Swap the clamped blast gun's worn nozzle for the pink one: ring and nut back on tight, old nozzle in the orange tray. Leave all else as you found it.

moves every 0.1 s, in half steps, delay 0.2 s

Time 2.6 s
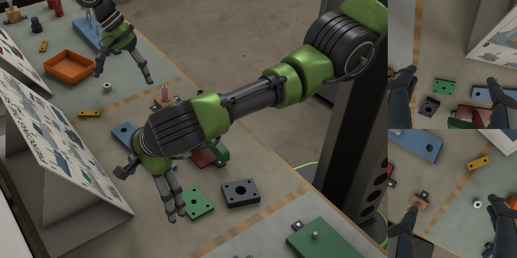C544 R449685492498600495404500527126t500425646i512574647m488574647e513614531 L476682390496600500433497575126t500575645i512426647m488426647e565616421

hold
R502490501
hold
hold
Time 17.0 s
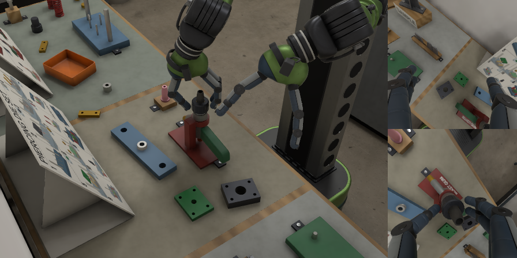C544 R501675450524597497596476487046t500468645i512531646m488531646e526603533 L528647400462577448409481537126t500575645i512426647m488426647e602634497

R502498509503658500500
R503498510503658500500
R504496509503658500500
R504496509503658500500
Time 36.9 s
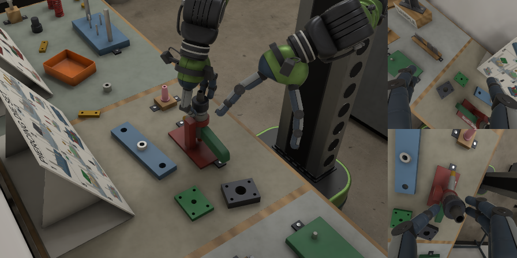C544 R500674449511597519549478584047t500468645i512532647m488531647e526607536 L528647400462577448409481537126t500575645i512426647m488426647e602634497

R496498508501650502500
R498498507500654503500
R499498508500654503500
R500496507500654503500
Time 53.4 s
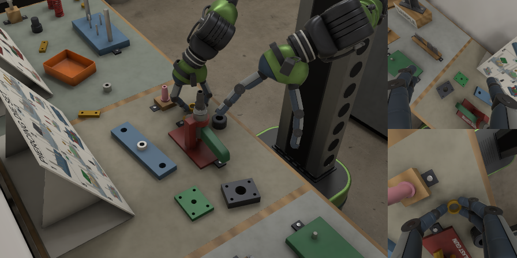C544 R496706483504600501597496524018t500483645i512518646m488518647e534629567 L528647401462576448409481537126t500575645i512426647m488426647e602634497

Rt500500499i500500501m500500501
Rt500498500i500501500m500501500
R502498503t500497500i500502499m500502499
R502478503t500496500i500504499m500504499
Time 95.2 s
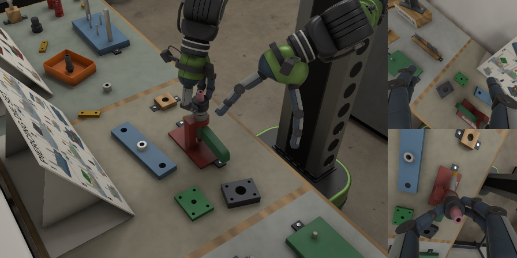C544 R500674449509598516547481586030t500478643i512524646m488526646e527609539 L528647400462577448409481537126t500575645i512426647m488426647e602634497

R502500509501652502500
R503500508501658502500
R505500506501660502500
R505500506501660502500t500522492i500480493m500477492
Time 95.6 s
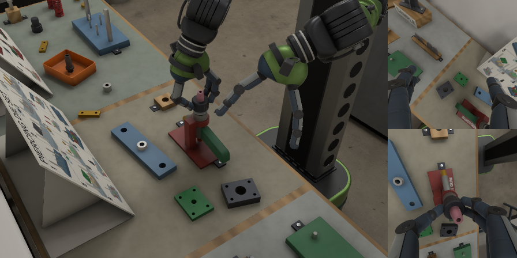C544 R500674450519598508589480542030t500477643i512523646m488526646e527607537 L527647400462577448409481537126t500575645i512426647m488426647e602634497

R506500505501660502500
R505500504503660500500
R507500502503662500500
R506500501502662499500
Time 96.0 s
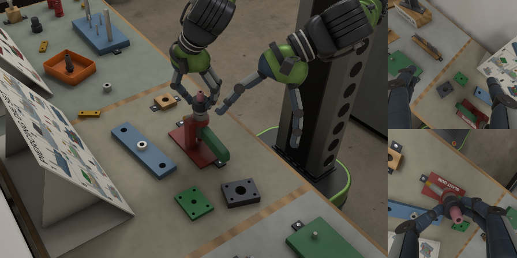C544 R500674451517598490588480457030t500477643i512523646m488525646e527601531 L527647401462576448409481538126t500575645i512426647m488426647e602634497

R506500501502660499500
R504500499502660499500
R503500498502660499500
R503500498500662500500e480486497
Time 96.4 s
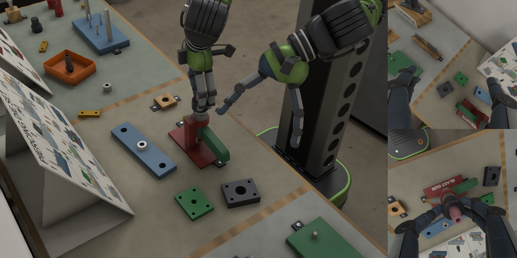C544 R501674451504598481521480404030t500476644i512522646m488524646e524590524 L528647401462576448409481537126t500575645i512426647m488426647e602634496

R503502498499662498500
R502502496499660498500
R500502497497660500500
R499500496497660500500i500483494
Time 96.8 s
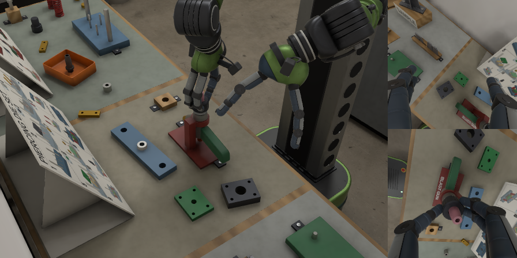C544 R502674450488598485447481417030t500475644i512521646m488524646e521585522 L528647400462576448409481537126t500575645i512426647m488426647e602634496

R498500497497660500500
R498502497497662500500
R496502498497662500500
R494500499497660500500
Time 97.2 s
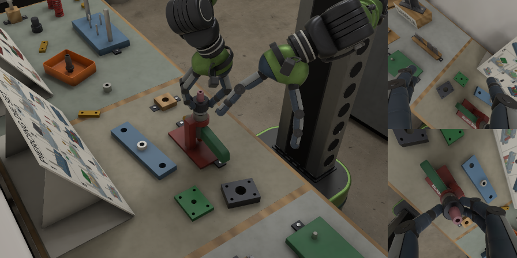C544 R501674449480598499403480489030t500475644i512521646m488524646e521596529 L528647400462576448409481537126t500575645i512426647m488426647e602634496

R496500501496660501500
R496502501497660502500
R496502501497652502500t500517495i500487496m500484495
R498502501498610501500t500506499i500495499m500494499
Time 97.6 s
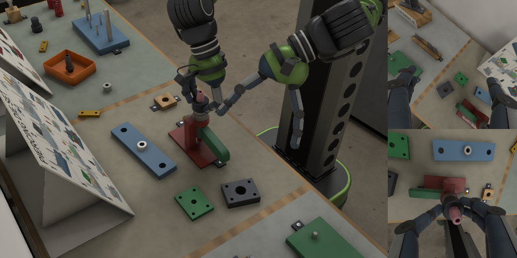C544 R501674449489598517439480577030t500476644i512521646m488525646e523605535 L528647400462577448409481537126t500575645i512426647m488426647e602634496

Rt500499500i500501500m500501500
Rt500497500i500501500m500501500
Rt500496500i500502499m500502499
R501500502t500496500i500503499m500503499
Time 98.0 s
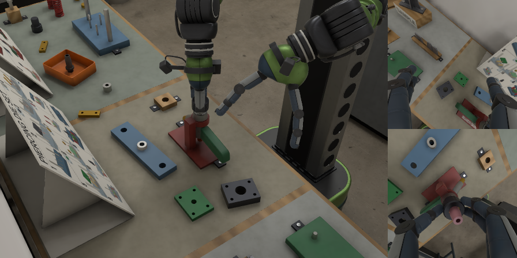C544 R500674449500598519498481598032t500476644i512523647m488526647e525608538 L527647400462576448409481538126t500575645i512426647m488426647e602634497

R502498503498502501500t500496501i500507500m500504500
Rt500497501i500507500m500503500
Rt500497501
Ri500501500
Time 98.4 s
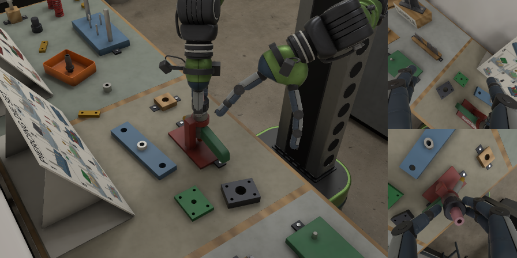C544 R500674449501598519504481598041t500471644i512528646m488530646e525608538 L527647400462577448409481537126t500575645i512426647m488426647e602634497

hold
hold
R501496502506450501500m500499500
R505496504508402501500
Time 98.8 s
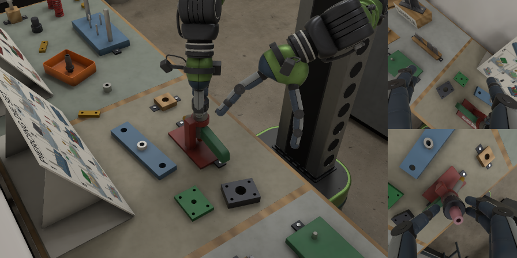C544 R501674449501598519504481598047t500468645i512532646m488532646e526609539 L528647400462577448409481537126t500575645i512426647m488426647e602634497

R506494505507364502500
R506496505503348500500
R506496505499342498500
R506498505500342497500
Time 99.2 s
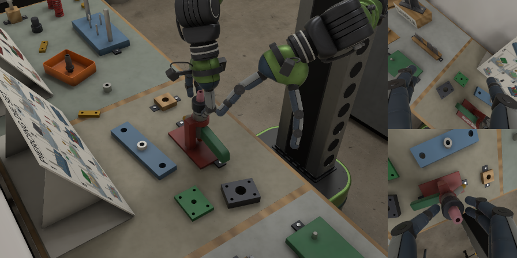C544 R501674450489597521455476586047t500468645i512532646m488531646e525606536 L528647400462577448409481537126t500575645i512426647m488426647e602634497

R505498506499342496500
R503498508500342497500
R502496509500342497500
R502496509500340497500
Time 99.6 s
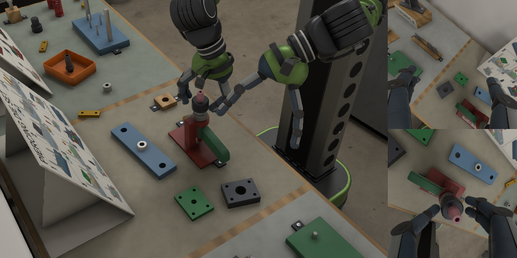C544 R501674450477597505405476519046t500468645i512532646m488531646e523602533 L528647400462577448409481537126t500575645i512426647m488426647e602634497

R502498509500342497500
R500496510502342499500
R500498510502342499500
R499496508503342500500
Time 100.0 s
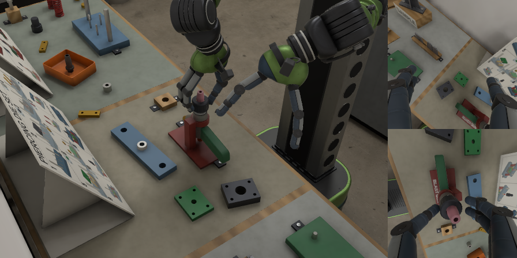C544 R501674450482597485426476437047t500468645i512532646m488531646e522596529 L528647400462577448409481537126t500575645i512426647m488426647e602634497

R498496507503340500500
R498498507503340500500
R498498507503340500500
R496498505501342502500
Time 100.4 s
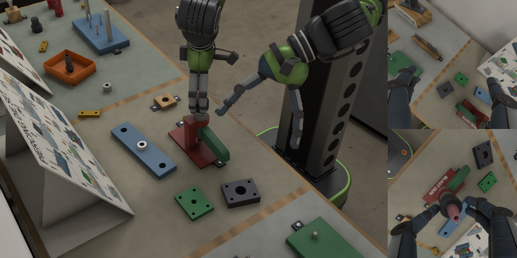C544 R500674450500597476503476403047t500468645i512532646m488531646e523594527 L528647400462577448409481537126t500575645i512426647m488426647e602634497

R495496504501342502500
R497498502501342502500
R498498501500342503500
R498498501500340503500
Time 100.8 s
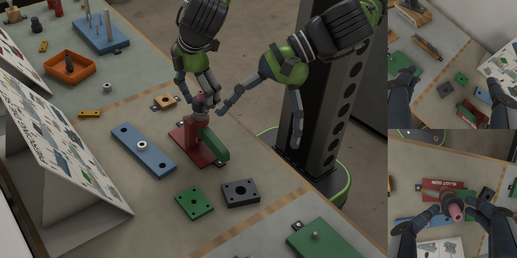C544 R500674450519597486577476441047t500468645i512532646m488531646e525598529 L528647400462577448409481537126t500575645i512426647m488426647e602634497

R500498500500340503500
R500498500500342503500t500504500i500496500m500496500
R502498499498342501500t500507500i500493500m500494500
R502498499497350502500t500507499i500495499m500494499
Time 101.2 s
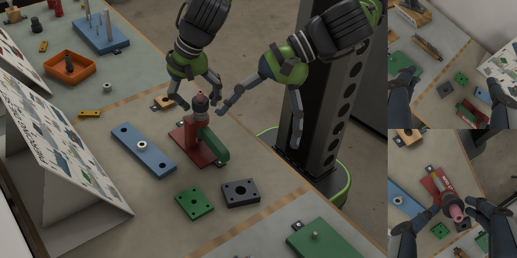C544 R500674449523597506594476525047t500468645i512532646m488531646e526603533 L528647400462577448409481537126t500575645i512426647m488426647e602634497

R499496498496392501500t500502500i500498500m500498500
R498498501496438501500t500499500i500501500m500496500
Rt500507499i500494499m500494499
R498498504500500500500t500519494i500485496m500485496
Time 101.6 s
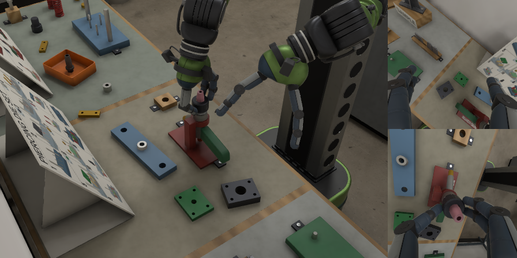C544 R500674449512597520552477582037t500473645i512527646m488527646e526606536 L528647400462577448409481537126t500575645i512426647m488426647e602634497

R496498505500548500500t500528488i500477493m500477492
R495498506500598500500t500527488i500477493m500477492
R496498508500636500500i500477492m500476491
R497498510500652500500t500521492i500481494m500480493
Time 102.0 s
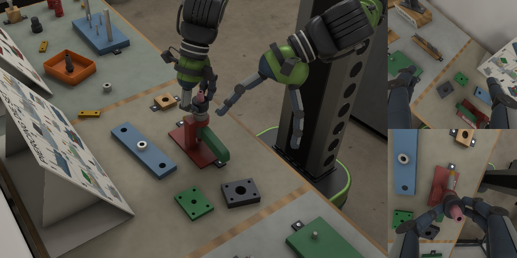C544 R500674449512597519552477582031t500477644i512525646m488525646e526607536 L528647400462577448409481537126t500575645i512426647m488426647e602634497

R497498510501658502500t500517494i500484496m500483495
R500498510501658502500t500520493i500482495m500481494
R502498509501658502500t500523491i500480494m500479493
R503498508501658502500t500525490i500478493m500477492
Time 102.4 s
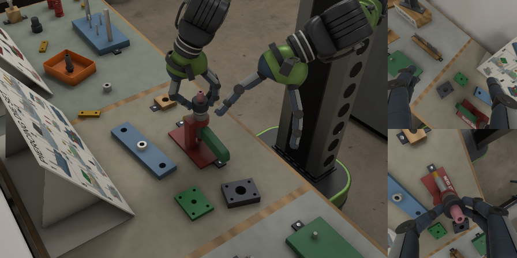C544 R500674450524597502597476509031t500477644i512525646m488525646e526605534 L527647400462577448409481538126t500575645i512426647m488426647e602634497

R503498508501660502500
R505498506503660500500
R505498504502660499500m500478492
R505498504502658499500
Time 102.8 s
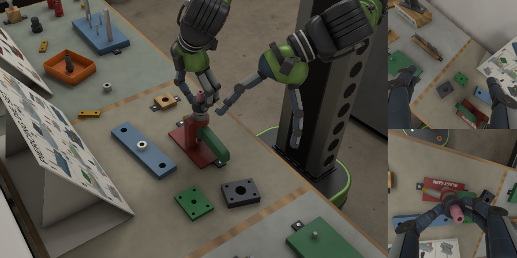C544 R500674451515597483568477430031t500477644i512525646m488524646e526600531 L528647401462576448409481538126t500575645i512426647m488426647e602634497

R506498501502658499500
R504498499500658500500
R504498499499660498500t500525490i500480493m500480493
R503498498499660498500
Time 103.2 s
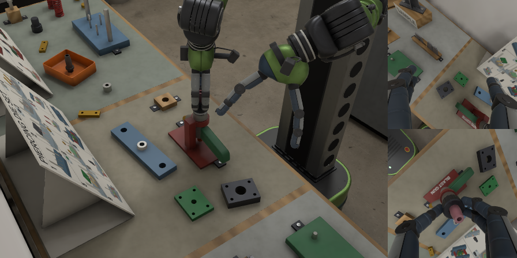C544 R501674451496597478488477403031t500476644i512524646m488524646e524594527 L528647401462576448409481537126t500575645i512426647m488426647e602634496

R502498496498660497500
R501498494498660497500t500524491i500482494
R501498494496660498500
R498498494497660500500
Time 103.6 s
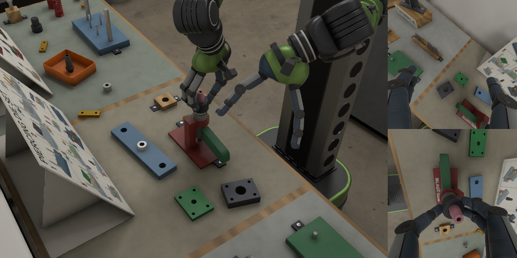C544 R501674450481597487424477439031t500475644i512524646m488523646e522595528 L528647400462576448409481537126t500575645i512426647m488426647e602634496

R498498494497660500500
R495498494497660500500
R494498495496660501500
R492498496496660501500
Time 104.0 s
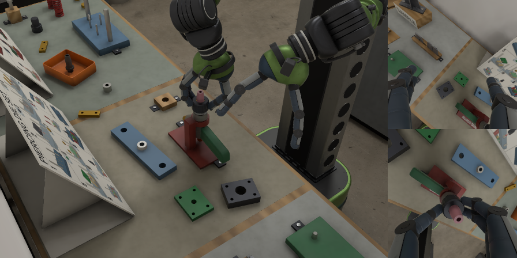C544 R502674450478597507405477522031t500475644i512524646m488523646e523600531 L528647400462577448409481537126t500575645i512426647m488426647e602634496

R493498498497660502500
R492498499497652502500t500519493i500486495m500485495
R494498499497610502500t500507498i500495499m500495499
Rt500499500i500501500m500501500
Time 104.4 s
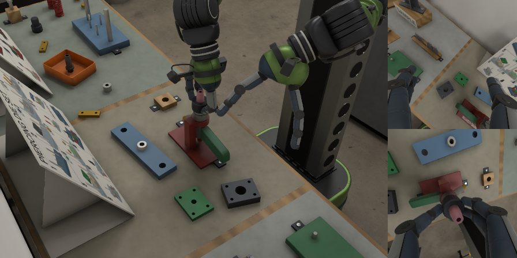C544 R501674449494597523468476592031t500475644i512524646m488524646e524605535 L528647400462577448409481537126t500575645i512426647m488426647e602634497

Rt500498500i500502500m500502500
Rt500497500i500503500m500503500
R498498501t500496500i500504500m500503500
Rt500495501i500504500m500505500
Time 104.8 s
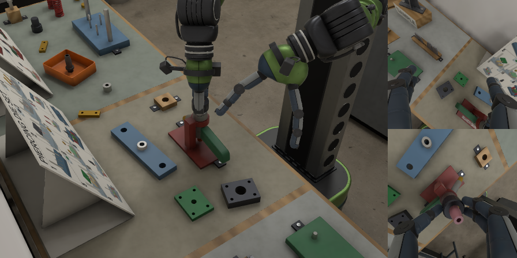C544 R501674449502597523503477597036t500473644i512526646m488527647e525606536 L527647401462576448409481538126t500575645i512426647m488426647e602634497

Ri500504500
Rm500502500
hold
hold
R501498504
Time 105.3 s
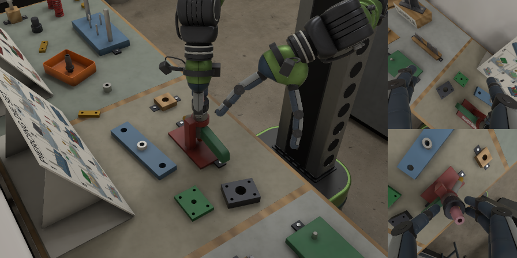C544 R500674449501597523504477597046t500468645i512531646m488531647e525606536 L528647400462577448409481537126t500575645i512426647m488426647e602634497

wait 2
R506498505500452500500
R509498506500402500500
R509498506500364500500
R506498505499348498500
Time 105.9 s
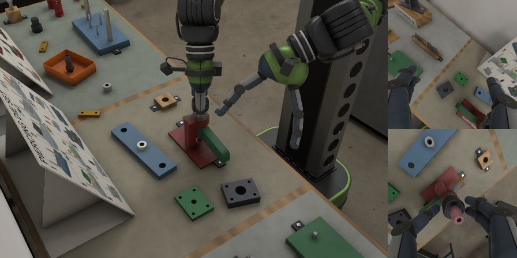C544 R501674449498597523491477597046t500468645i512531646m488531647e525606536 L528647400462577448409481537126t500575645i512426647m488426647e602634497

R506498505499344498500
R505498506498342497500
R505498506498342497500
R503498508499342496500
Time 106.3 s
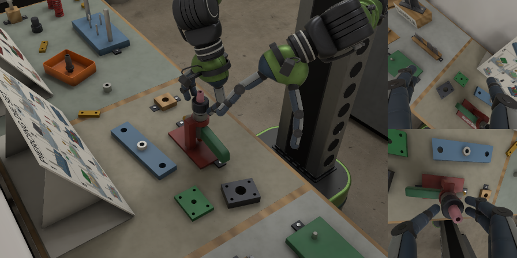C544 R501674450483597517429476566046t500468645i512531646m488531647e524604535 L528647400462577448409481537126t500575645i512426647m488426647e602634497

R503496508500342497500
R502496509500340497500
R502496509502340499500
R500496510502342499500
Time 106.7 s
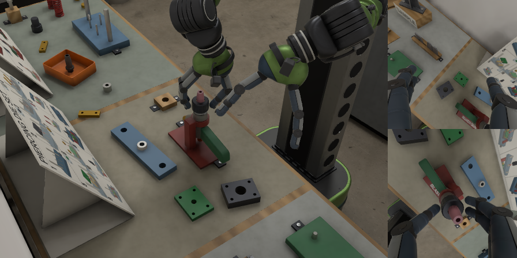C544 R501674450477597494406476476046t500468645i512531646m488531647e523599531 L528647400462577448409481537126t500575645i512426647m488426647e602634497

R500498510502342499500
R499496508502342499500
R499496508503342500500
R498496507503342500500
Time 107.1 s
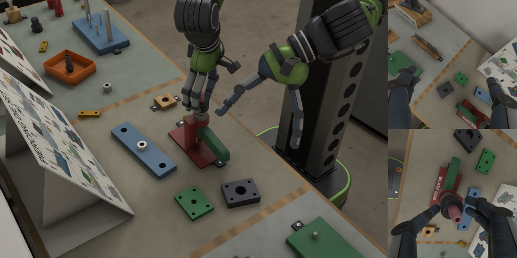C544 R501674450488597480451476416046t500468645i512531646m488531647e523595528 L528647400462577448409481537126t500575645i512426647m488426647e602634497

R496498505503342500500
R496498505501340502500
R495498504501340502500
R498498504501340502500
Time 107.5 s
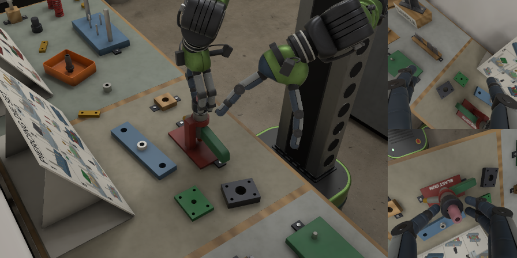C544 R501674450511597479544476413046t500468645i512531646m488531647e524596528 L528647400462577448409481537126t500575645i512426647m488426647e602634497

R498496501500342503500
R498498501500342503500
R499498498500342503500
R499498498498342501500t500504500i500496500m500496500
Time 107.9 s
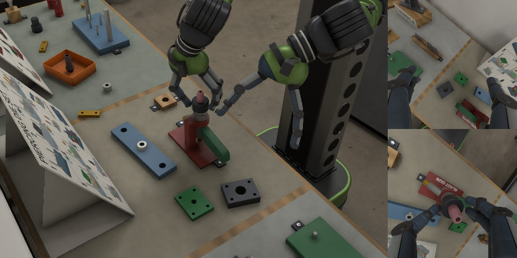C544 R501674450523597493593476470046t500468645i512531646m488531647e526601531 L528647400462577448409481537126t500575645i512426647m488426647e602634497

R502498499498342501500i500490500m500495500
R502498499497350502500t500504500i500494500m500495500
R499498498497390502500t500499500i500496500m500495500
R498498501496438501500i500501500m500495500
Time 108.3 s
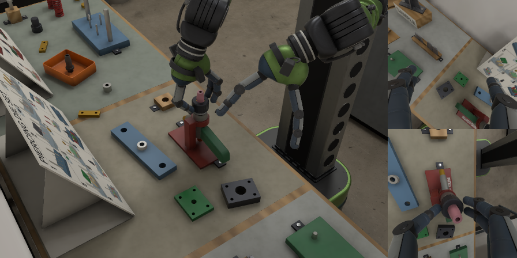C544 R501674450518597516574476562039t500471645i512526646m488528647e527605535 L528647400462577448409481537126t500575645i512426647m488426647e602634497

Rt500506499i500495499m500496499
R498498504497502500500t500517495i500487496m500489496
R496498505500548500500t500526490i500479493m500481493
R495498506502598499500t500528488i500476491m500478492
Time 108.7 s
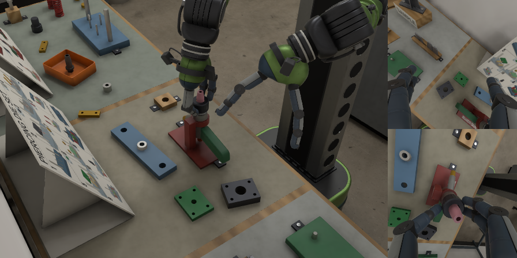C544 R501674449511597519547478585035t500473645i512526647m488524647e526607537 L528647400462576448409481537126t500575645i512426647m488426647e602634497

R494498509502634499500i500475492m500478492
R496496511501652502500
R498496511501658502500
R500498513501658502500t500526489i500477491
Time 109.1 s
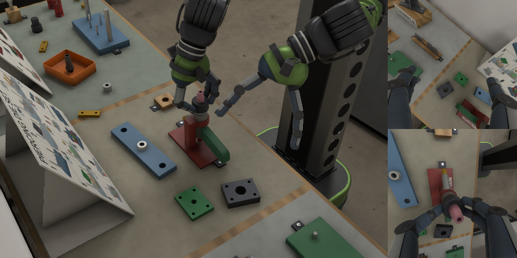C544 R501674449521597512583476550031t500476644i512524646m488523646e526606536 L527647400462577448409481537126t500575645i512426647m488426647e602634497

R501498512501658502500t500525490m500480492
R504498512501658502500
R506496511503660500500
R507498510503660500500t500524491i500478492m500480493
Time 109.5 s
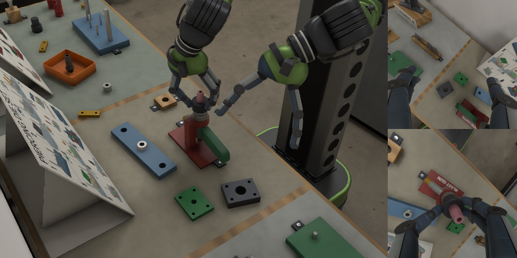C544 R500675450523597494594476477031t500475644i512524646m488523646e526603533 L527647400462577448409481537126t500575645i512426647m488426647e602634497

R507496510502658499500
R509496508502658499500m500481493
R509498506502658499500
R510498503500658497500
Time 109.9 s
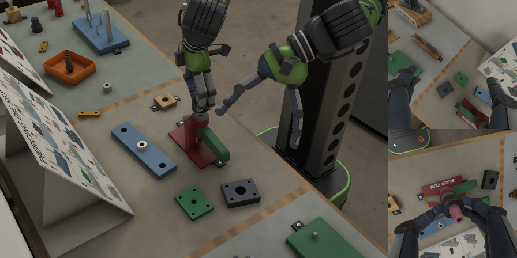C544 R500675450506597478531477408031t500475644i512524646m488523646e525597529 L527647400462577448409481538126t500575645i512426647m488426647e602634497

R508496501500658497500
R510498500499660498500
R509498498499660498500
R508498497498660497500
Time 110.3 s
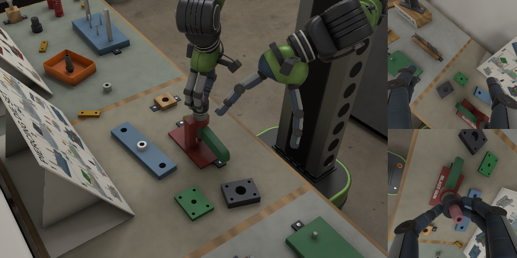C544 R501675451489597480457477413031t500475644i512524646m488523646e523594527 L528647400462576448409481537126t500575645i512426647m488426647e602634497

R505496494496660498500
R504498495496660498500
R501498494497660500500
R498498494497660500500
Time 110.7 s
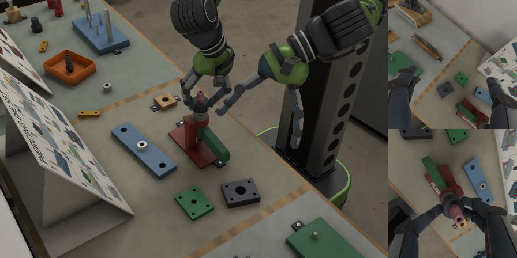C544 R501675450477597496405477479031t500475644i512524646m488523646e523598530 L528647400462577448409481537126t500575645i512426647m488426647e602634497

R498498494497658500500
R496498495497658500500
R495498496497658502500
R493498498497650502500t500518494i500483494m500485495
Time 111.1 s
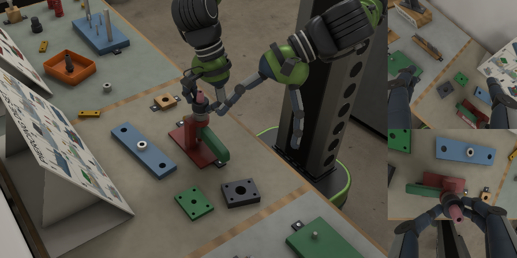C544 R502675450485597518432477569031t500475644i512524646m488523646e523603534 L528647400462577448409481537126t500575645i512426647m488426647e602634497

R494496499497608502500t500506499i500494499m500495499
R496496501498560501500t500499500i500501500m500501500
R498498501498524501500t500498500i500502500m500502500
Rt500497500i500502500m500502500
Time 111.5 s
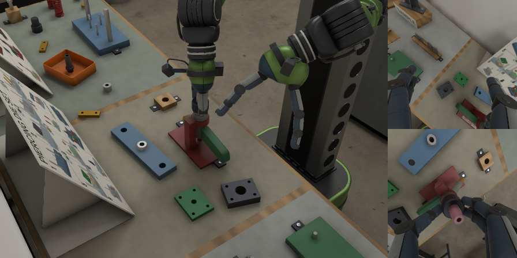C544 R501675449500597523498477597033t500475644i512525647m488524646e525606536 L528647400462577448409481537126t500575645i512426647m488426647e602634497

Rt500496500i500503500m500503500
Rt500495501i500505500m500505500
Rt500497501m500505500
Rt500498501
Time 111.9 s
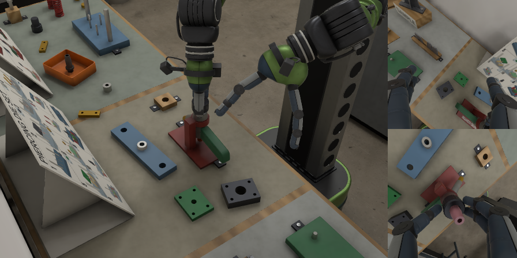C544 R501675449501597522504478597040t500471644i512528647m488528647e525607537 L527647400462577448409481537126t500575645i512426647m488426647e602634497

R502498506500474500500i500501500m500501500
R505496506500426500500
R505496506500382500500
R506496505500356500500
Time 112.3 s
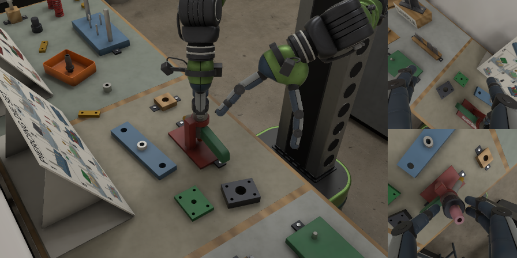C544 R501675449501597522501478597047t500468645i512532647m488532647e525607537 L528647400462577448409481537126t500575645i512426647m488426647e602634497

R506498505499346498500
R506498505499344498500
R504498505499342498500
R503498508500342497500
